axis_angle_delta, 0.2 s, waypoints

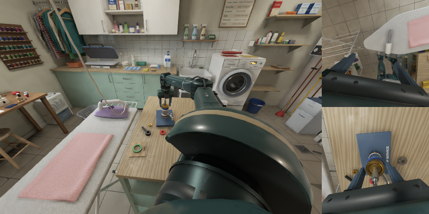R 408 -675 136, 0 0 -100, -73 -68 0, 60. L 436 322 427, 0 0 -100, 0 -100 0, 110. Base. Head -58 33. Camera 76 -76 565, 44 -71 -55, -85 -53 0

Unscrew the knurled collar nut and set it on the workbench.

right position: 0.0 0.0 0.0; rotation: 0.00 0.00 -1.00 26.5
left position: 0.0 0.0 0.0
base: 0.0 0.0 0.0
